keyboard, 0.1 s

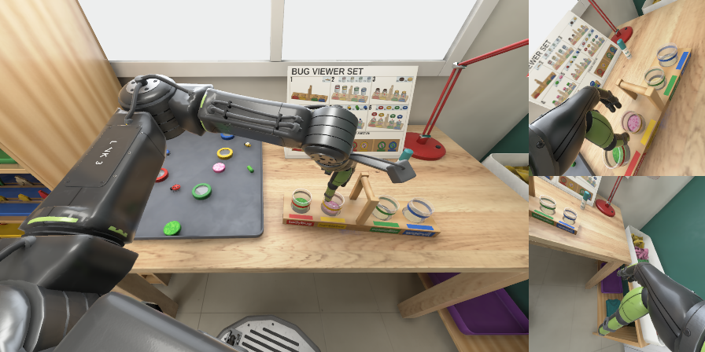R 497 273 -75, 0 100 0, 47 0 88, 96, tips 15 -12 123, 21 106 124, 4 106 125, -13 107 122, -28 104 102. L 169 347 307, 0 100 0, -62 0 -79, 50, tips 15 -14 124, 24 -79 126, 7 -78 125, -10 -42 58, -22 -41 52. Base. Head 20 45. Camera 1191, 0 71 71, 100 0 0

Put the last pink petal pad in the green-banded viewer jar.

L> a20 r1 w11 e1 z2 ring 0 0 1
